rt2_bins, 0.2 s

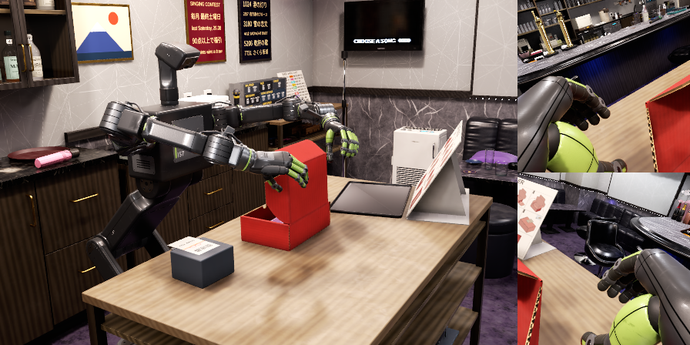R 642 -219 217, 13 57 -81, 82 41 41, 50, tips 15 14 125, 21 79 126, 4 79 126, -13 79 122, -27 82 110. L 610 124 217, 21 -55 -81, -85 30 -43, 50, tips 15 -14 125, 21 -79 125, 4 -80 125, -13 -80 122, -27 -82 109. Base. Camera 1342 -1379 592, -55 80 -25, 83 56 -3

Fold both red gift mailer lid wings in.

0 110 140 128 129 127 119 122 128 128 128 128 128 128 128 128 128 128 128 128 128 128 128 123 112 128 128 128 118 122 128 128 128 128 128 128 128 128 128 128 128 128 128 128 128 128 128 128
